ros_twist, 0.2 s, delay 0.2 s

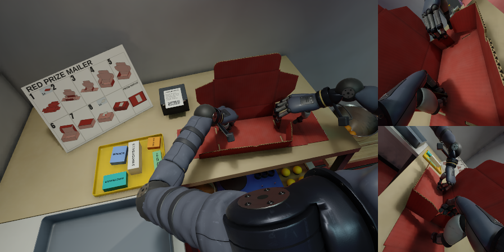R 503 -120 55, 28 15 -95, 35 91 24, 52, tips 15 13 124, 21 80 125, 4 81 125, -13 83 122, -27 83 109. L 572 93 18, 22 2 -97, -38 92 -6, 0, tips 14 -35 123, 20 -48 125, 4 -49 124, -13 -47 121, -28 -49 109. Base. Camera 7 307 739, 66 -8 -75, -26 -96 -13

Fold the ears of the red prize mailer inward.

right_twist: {linear: {x: -0.010, y: -0.034, z: 0.002}, angular: {x: 0.00, y: 0.00, z: 0.11}}
right_gripper: {position: 0.052}
right_thumb: {thumb_x: 0.000, thumb_y: 0.000, thumb_z: 0.000}
right_index: {index_x: 0.000, index_y: 0.000, index_z: 0.000}
right_middle: {middle_x: 0.000, middle_y: 0.000, middle_z: 0.000}
right_ring: {ring_x: 0.004, ring_y: -0.005, ring_z: 0.001}
right_little: {little_x: 0.000, little_y: 0.000, little_z: 0.000}
left_twist: {linear: {x: 0.000, y: 0.000, z: 0.000}, angular: {x: 0.00, y: 0.00, z: 0.00}}
left_gripper: {position: 0.000}
left_thumb: {thumb_x: 0.000, thumb_y: 0.000, thumb_z: 0.000}
left_index: {index_x: 0.000, index_y: 0.000, index_z: 0.000}
left_middle: {middle_x: 0.000, middle_y: 0.000, middle_z: 0.000}
left_ring: {ring_x: 0.000, ring_y: 0.000, ring_z: 0.000}
left_little: {little_x: 0.000, little_y: 0.000, little_z: 0.000}
cmd_vel: {linear: {x: 0.000, y: 0.000}, angular: {z: 0.00}}
